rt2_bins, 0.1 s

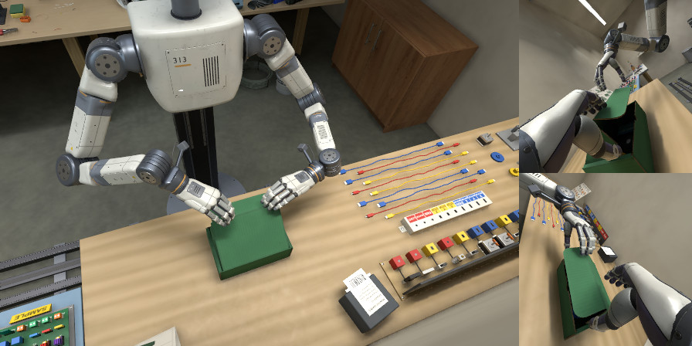R 440 -51 194, 15 21 -97, 62 74 26, 81, tips 15 0 125, 21 96 126, 4 95 125, -13 96 122, -27 94 107. L 439 136 145, 17 -65 -74, -17 72 -67, 80, tips 15 0 124, 21 -94 126, 4 -96 125, -13 -95 122, -27 -95 107. Base. Camera 874 -139 1002, -52 26 -81, 35 93 7

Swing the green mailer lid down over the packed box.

0 129 133 128 125 131 115 38 128 128 128 128 128 128 128 128 128 128 128 128 128 128 128 128 128 128 128 128 128 50 128 128 128 128 128 128 128 128 128 128 128 128 128 128 128 128 128 128
